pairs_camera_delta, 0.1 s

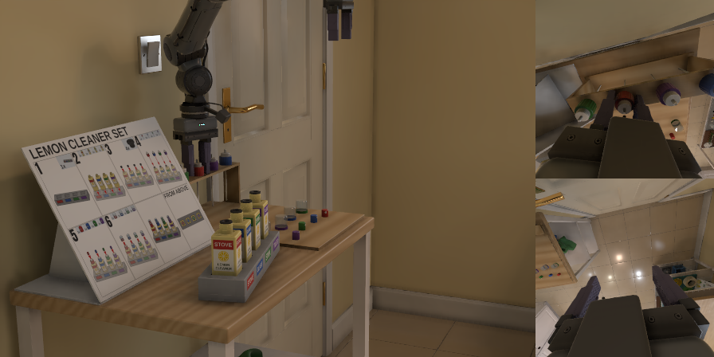R 205 -405 2334, 1 98 21, 43 -20 88, 94. L -166 -22 1924, 1 98 21, 75 -15 64, 35. Base. Camera 505, -1 -98 -21

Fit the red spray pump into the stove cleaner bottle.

R: position x=+0 y=+0 z=+0 | L: position x=+0 y=+0 z=+0 grip=-22 | base forward=+0 left=+0 turn_left=+0.0
